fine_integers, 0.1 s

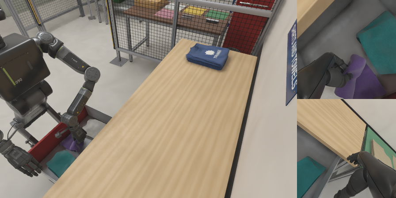R 324 -293 883, 0 0 -100, 100 1 0, 96, tips 15 -12 123, 21 106 124, 4 106 125, -13 107 122, -28 103 103. L 294 -28 703, -53 0 -85, -85 0 53, 0, tips 21 -41 124, 20 -60 127, 1 -52 125, -13 -48 122, -28 -50 109. Base. Camera 1028 -361 1761, -33 61 -72, 88 47 0
32368,-29304,88258,22074,22350,-32,9600,1528,-1220,12277,2077,10646,12386,427,10623,12531,-1254,10720,12180,-2752,10325,10283,29376,-2755,70268,19039,-19017,-5513,0,2077,-4134,12357,2003,-6038,12672,107,-5197,12517,-1287,-4764,12192,-2782,-4999,10945,0,0,0

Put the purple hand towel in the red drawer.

32343,-29302,88260,22074,22350,-47,9556,1528,-1232,12273,2103,10679,12413,429,10611,12531,-1252,10715,12184,-2768,10429,10226,31167,-2782,68705,18964,-18940,-5591,0,2206,-8091,9914,1950,-3100,11299,527,-4100,11859,-1285,-4845,12189,-2773,-4996,10946,1,21,1
